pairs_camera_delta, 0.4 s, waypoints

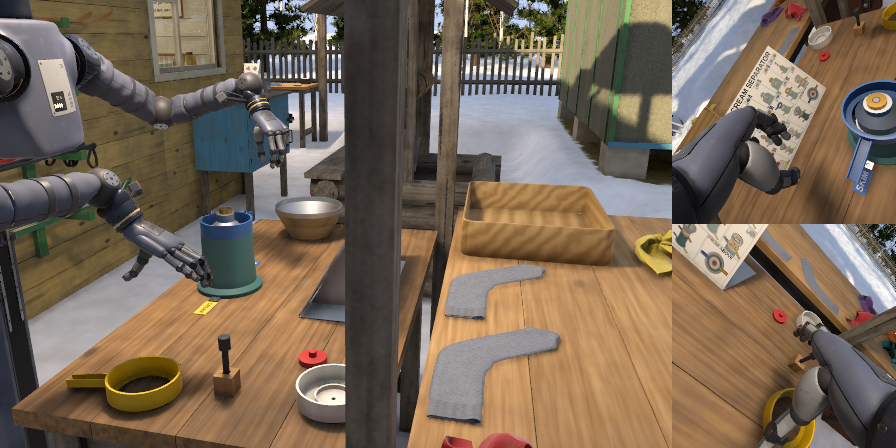R -327 117 1160, 1 95 30, 99 2 -11, 96, tips 15 -35 107, 21 129 108, 4 130 109, -13 130 105, -30 122 87. L -181 -169 1607, 1 96 29, -64 -21 74, 40, tips 15 -20 124, 23 -74 125, 6 -74 125, -10 -40 66, -21 -39 59. Base. Camera 614, -1 -96 -29

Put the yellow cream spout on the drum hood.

R: position x=-7 y=+52 z=-55 rotation rx=+0.0 ry=+25.0 rz=+7.7 thumb thumb_x=+0 thumb_y=+0 thumb_z=+0 middle middle_x=+0 middle_y=+0 middle_z=+0 ring ring_x=+0 ring_y=+0 ring_z=+1 little little_x=-1 little_y=+2 little_z=-3 | L: position x=+0 y=+0 z=+0 grip=-1 thumb thumb_x=+0 thumb_y=+0 thumb_z=+0 index index_x=+0 index_y=+0 index_z=+0 middle middle_x=+0 middle_y=+0 middle_z=+0 ring ring_x=+0 ring_y=+0 ring_z=+0 little little_x=+0 little_y=+0 little_z=+0 | base forward=+0 left=+0 turn_left=+0.0
